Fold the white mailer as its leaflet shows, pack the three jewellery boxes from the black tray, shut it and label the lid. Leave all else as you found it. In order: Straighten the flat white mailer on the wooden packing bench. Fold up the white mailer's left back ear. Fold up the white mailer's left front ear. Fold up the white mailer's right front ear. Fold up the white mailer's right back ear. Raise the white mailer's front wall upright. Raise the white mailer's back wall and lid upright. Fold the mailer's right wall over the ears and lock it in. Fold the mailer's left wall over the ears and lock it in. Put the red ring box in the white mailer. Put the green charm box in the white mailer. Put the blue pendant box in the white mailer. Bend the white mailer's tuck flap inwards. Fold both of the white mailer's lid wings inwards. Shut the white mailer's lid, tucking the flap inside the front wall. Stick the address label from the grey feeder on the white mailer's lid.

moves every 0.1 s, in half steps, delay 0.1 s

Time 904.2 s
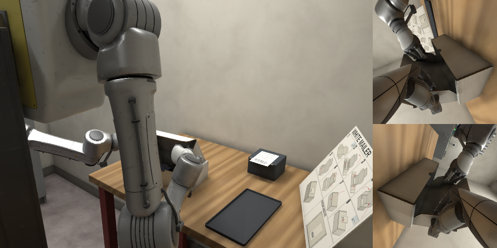C520 R510625500555526579419493559000t518542621i520556623m507549568r489547560e487597363 L468625524541526587409507541000t518459622i520445622m507452568r489453560e341590485

Rt501521490 Lt503477489
Rt501521490 Lt503478489
Rt501521490 Lt503478489
Rt500521490 L499498499500500500500t503478489
Rt500521490 Lt503477489
Rt500521490 Lt503478489
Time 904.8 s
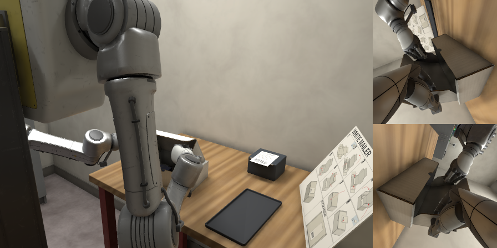C520 R510625500555526579419493559000t518542621i520556623m507549568r489547560e487597363 L467625524541526587409507541000t518459622i520445622m507452568r489453560e341590485

Rt500521490 Lt503478489
Rt500521490 Lt502479489i503518488
Rt500521490 L501500496t501489496i501509495
Rt500521490 L503502494t500500501i500501500
Rt500521490 L500504494501500501500t500501500i500499500
Rt500521490
Rt500521490 Lt500500499i500499500
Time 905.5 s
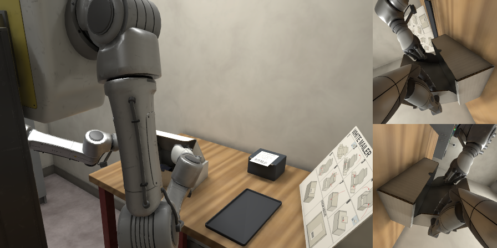C520 R510625500555526579419493559000t518542621i520556623m507549568r489547560e487597363 L467625523541526587409506541000t518461623i520444622m507452568r489453560e341590485

Rt500521490 Lt500500499i500498500
Rt500521490 Lt500504499i500494500m500500501r500501501
Rt500521490 Lt499508499i499489500m500501505r500502505
Rt500521490 Lt498512499i498486501m500501506r500501506
Rt500521490 L500498497t498514499i498486501m500500506r500501506
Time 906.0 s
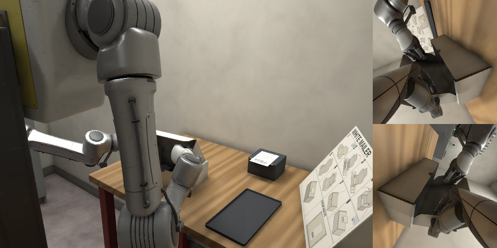C520 R510625500555526579419493559000t518542621i520556623m507549568r489547560e487597363 L468625524541526587409506541006t517467622i520438622m507452569r489455562e342590485

Rt500521490 Lt498514500i498488501m500500507r500501506
Rt500521490 Lt498510503i498489501
Rt500521490 Lt498507507i498489504m499501504r500501503
Rt499521490 Lt499503505i499492504
Rt499521490 Lt500500501m500500501
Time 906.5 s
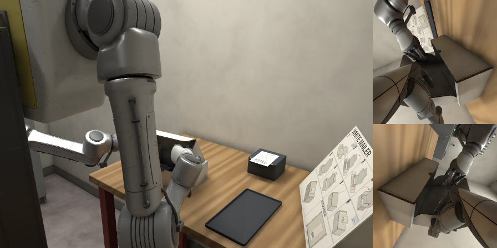C520 R510625500555526579419493558000t518542621i520556623m507549568r489547560e487597363 L468625523541526587409506541034t514485625i516417625m507453579r489456570e342590485

Rt499521490
Rt499521490
Rt499521490
Rt499521490 L489492479
Rt499521490 L474482446
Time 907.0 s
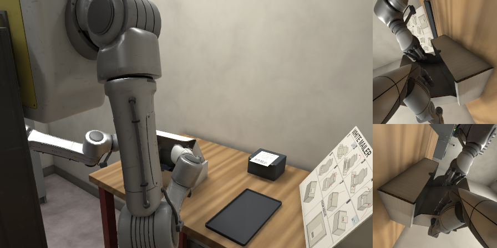C520 R510625500555526579419493558000t518542621i520556623m507549568r489547560e487597363 L467625523541526588409506541036t514485626i516413628m507453580r489457571e341591484

Rt499521490 L465474426497500497500
Rt499521490 L464470422490498493500
Rt499521490 L470464436474494487500
Rt499521490 L480460457460488479500
Rt499521490 L489458473448486473500
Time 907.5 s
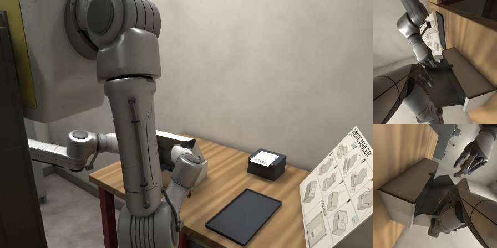C520 R510625500555526579419493558000t518542621i520556623m507549568r489547560e487597363 L459619506541533585409515538036t514485626i516413628m507453580r489457571e332590471

Rt499521490 L494460483447486472500e491500469
Rt499521490 L495462490447484472500e494500475
Rt499521490 L496464493447484472500e495502473
Rt499521490 L496464493445484473500
Rt499521490 L498464493446482476500
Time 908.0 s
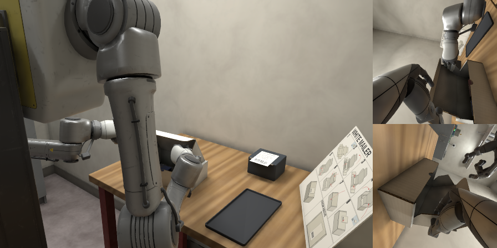C520 R510625500555526579419493558000t518542621i520556623m507549568r489547560e487597363 L457609501542562566414551508036t514485626i516413628m507453580r489457571e329590462

Rt499521490i505479485 L503464497446478479500
Rt498521490 L510466501446476482500
Rt498521490 L521468506447472492500e553524511
Rt498521490 L533470515449468502500
Rt498521490 L547476523452466516500
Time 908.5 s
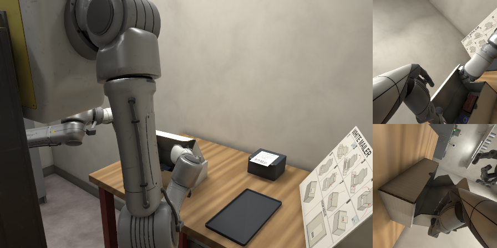C520 R510625500555526579419493558000t518542621i520556623m507549568r489547560e487597363 L460601500544582536428556460036t513485626i516413628m507453580r489457571e336594461

Rt498521490 L559482528458466530500e673534547
Rt498521490 L567484530462468538500e685512583
Rt498521490 L569484535462468541500e687486602
Rt498521490 L562490536462468541500e676472572
Rt498521490 L556502534462472541500e660466535
